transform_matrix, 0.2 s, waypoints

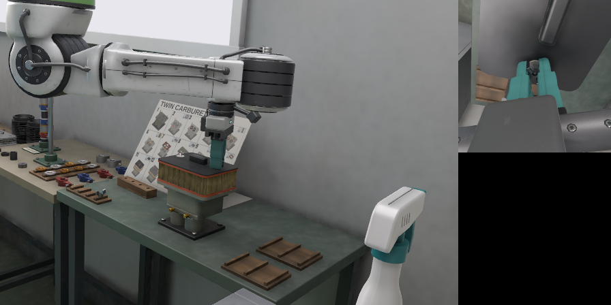R 752 -33 994, 0 0 -100, 89 45 0, 12. Base. Camera -104 -782 1306, 75 62 -24, 65 -75 8
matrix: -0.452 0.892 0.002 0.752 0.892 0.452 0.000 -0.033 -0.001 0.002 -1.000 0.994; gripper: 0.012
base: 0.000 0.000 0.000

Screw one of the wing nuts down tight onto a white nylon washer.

matrix: -0.094 0.996 0.002 0.752 0.996 0.094 -0.001 -0.033 -0.001 0.002 -1.000 0.994; gripper: 0.000
